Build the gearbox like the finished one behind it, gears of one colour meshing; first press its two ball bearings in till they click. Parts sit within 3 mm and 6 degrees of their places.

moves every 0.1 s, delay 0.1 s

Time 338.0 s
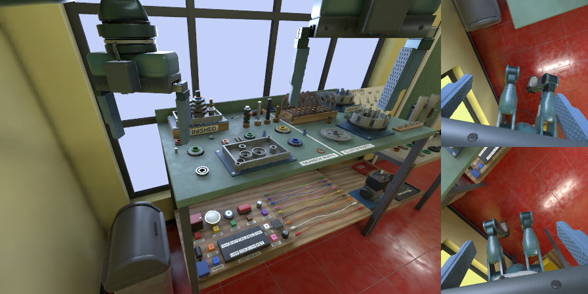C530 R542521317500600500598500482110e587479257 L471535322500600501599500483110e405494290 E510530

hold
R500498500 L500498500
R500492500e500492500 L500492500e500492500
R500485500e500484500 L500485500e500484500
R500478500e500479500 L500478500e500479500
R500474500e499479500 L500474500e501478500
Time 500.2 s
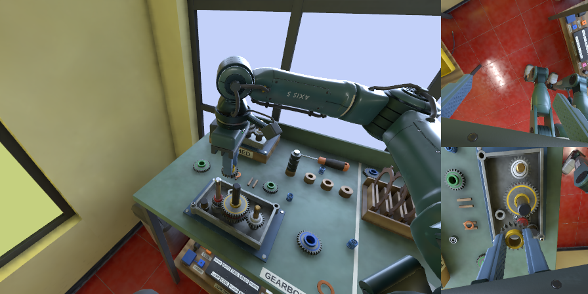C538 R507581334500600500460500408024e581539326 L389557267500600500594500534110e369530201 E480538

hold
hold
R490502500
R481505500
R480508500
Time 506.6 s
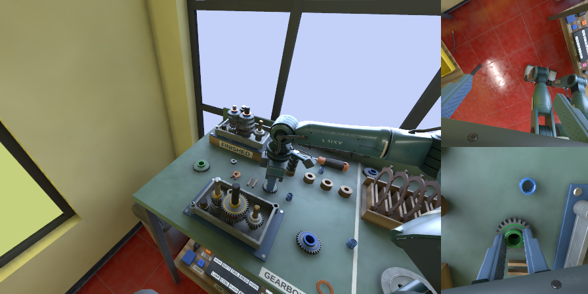C538 R542618353500600500471500404024e604551312 L389556267500600500594500534110e369530201 E480538

R481454490
R470457485e486487513
R462464481
R459468478
R458468478
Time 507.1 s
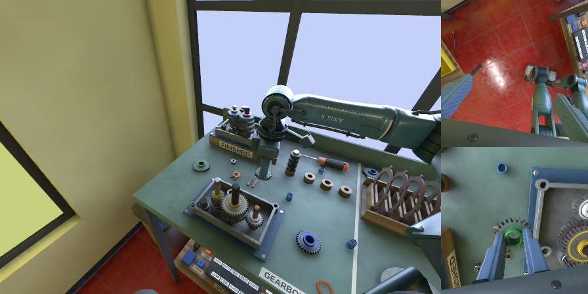C538 R530597348500600500471500404024e599545316 L389557267500600500594500534110e369530201 E480538

R459468479
R461471480500501500500
R469481485
R479493490
R490499495
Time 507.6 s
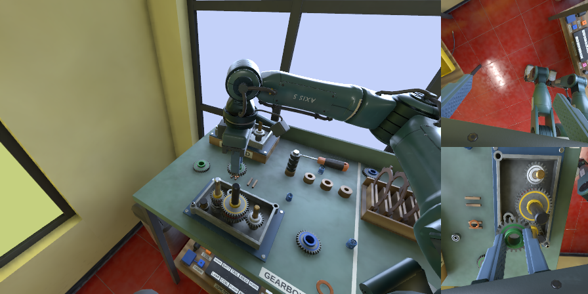C538 R510582338500600501470501405024e583541326 L389557267500600500594500534110e369530201 E480538

hold
hold
hold
hold
R491501498
R482503496500501500500
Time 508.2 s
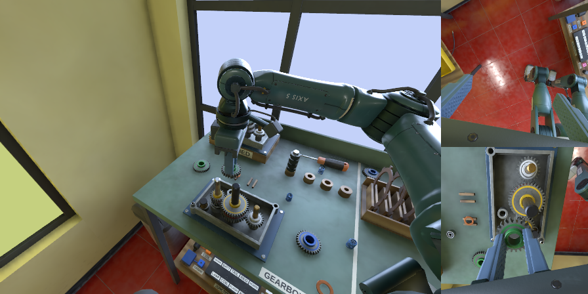C538 R507582336500600500470500405024e581540327 L389557267500600500594500534110e369530201 E480538

R479504496
R482505496500502500500
R489507497
R496509499
R499510501
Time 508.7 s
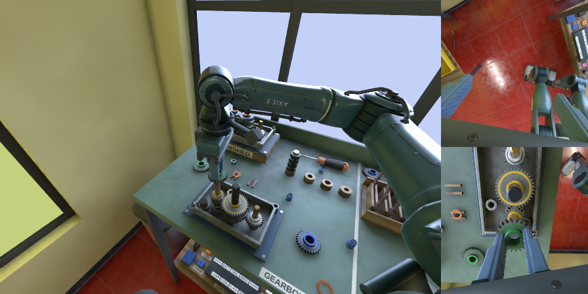C538 R499585334500600500468500405024e573542329 L389557267500600500594500534110e369530201 E480538

R500511501e500500500
R500515500e501503499
R500519500
R500524500
R501527500
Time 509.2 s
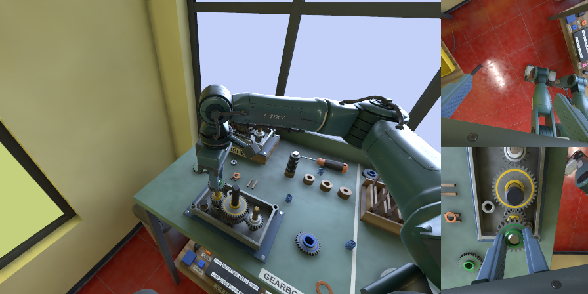C538 R498595334500600500468500405024e573545329 L389558267500600500594500534110e369530200 E480538

R500520500
R500513500
R500506500
hold
hold
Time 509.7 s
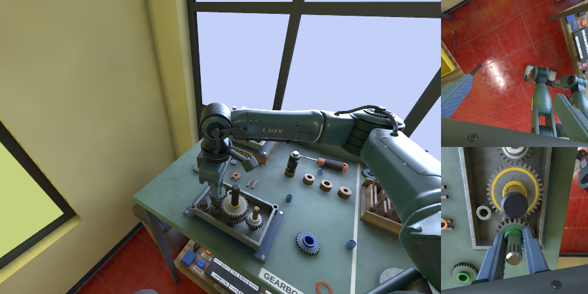C538 R499602334500600500468500405024e574550328 L389558267500600500594500534110e369530200 E480538

R500501500499500500510
hold
R500501500500500500500
hold
R500493500
R500481500
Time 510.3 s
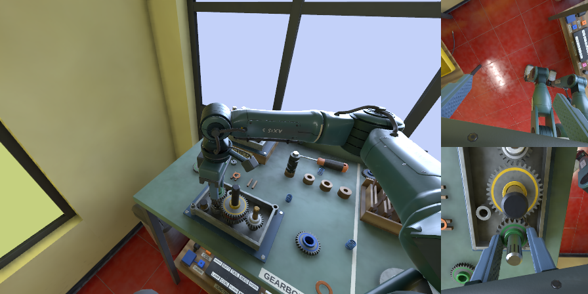C538 R499603334500600500468500405034e574550328 L389558267500600500594500534110e369530200 E480538

R499468503500500500510
R497458508
R492465520
R486486536500499500500
R483509545
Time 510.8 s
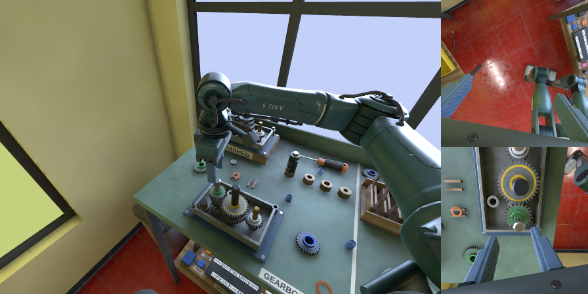C538 R497587339500600500468500405044e571543330 L389558267500600500594500534110e369530200 E480538

R483524546500499500500
R484532543
R485534542501499500500
R485534542501498500500
R484534542
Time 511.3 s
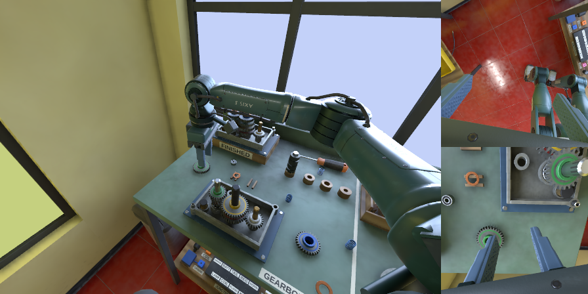C538 R489598362500600499469499405044e557546331 L389558267500600500594500534110e369530200 E480538

R486529538
R489523529
R493515518
R497507508
hold
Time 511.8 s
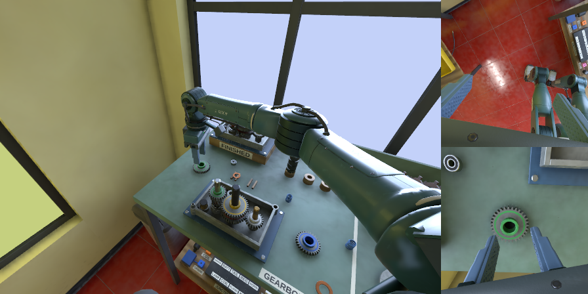C538 R483611378500600499470499404044e540551330 L389558267500600500594500534110e369530200 E480538

hold
hold
R501509502
R503517503
R502520502
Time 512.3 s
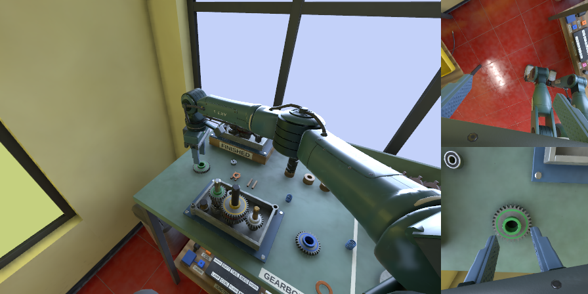C538 R483614379500600500471500404044e539552330 L389558267500600500594500534110e369530200 E480538

R501517502
R500514501
R500510500
R500505500
hold
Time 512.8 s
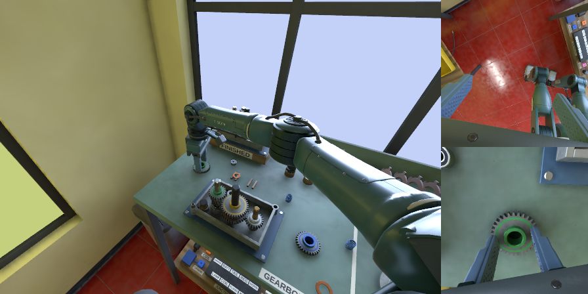C538 R483621380500600500471500404044e538555329 L389558267500600500594500534110e369530200 E480538

hold
R500500500500500500460
R500500500500500500460
R500500500500500500460
R500500500500500500465
